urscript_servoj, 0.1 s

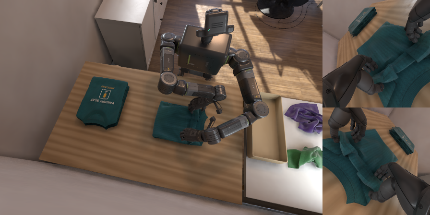R joints 106 -12 -99 95 -89 112 -9, 361 79 42, -2 5 -100, 41 -91 -6, 50, tips 15 14 124, 21 79 126, 4 80 125, -13 80 122, -28 82 109. L joints 89 30 -78 79 105 -73 -49, 543 74 44, 0 5 -100, 7 100 5, 51, tips 15 -14 124, 21 -80 125, 4 -80 125, -12 -80 122, -28 -82 109. Torso joints 192. Base. Camera 836 -7 1070, -38 -13 -92, -31 95 -1
servoj([1.8433, -0.2097, -1.7295, 1.6559, -1.5585, 1.9592, -0.1543]) # right
rq_move(121) # right
set_thumb([0.015, 0.014, 0.124]) # right
set_index([0.021, 0.079, 0.126]) # right
set_middle([0.004, 0.080, 0.125]) # right
set_ring([-0.013, 0.080, 0.122]) # right
set_little([-0.028, 0.082, 0.109]) # right
servoj([1.5524, 0.5304, -1.3528, 1.3741, 1.8407, -1.2675, -0.8636]) # left
rq_move(120) # left
set_thumb([0.015, -0.014, 0.124]) # left
set_index([0.021, -0.080, 0.125]) # left
set_middle([0.004, -0.080, 0.125]) # left
set_ring([-0.012, -0.080, 0.122]) # left
set_little([-0.028, -0.082, 0.109]) # left
set_torso([0.192])
set_base([0.000, 0.000, 0.0000])

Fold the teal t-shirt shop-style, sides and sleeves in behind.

servoj([1.8405, -0.1966, -1.7189, 1.6632, -1.5583, 1.9463, -0.1583]) # right
set_little([-0.028, 0.081, 0.110]) # right
servoj([1.5641, 0.5234, -1.3625, 1.3719, 1.8292, -1.2820, -0.8506]) # left
rq_move(121) # left
set_index([0.021, -0.079, 0.125]) # left
set_base([0.000, 0.000, 0.0003])
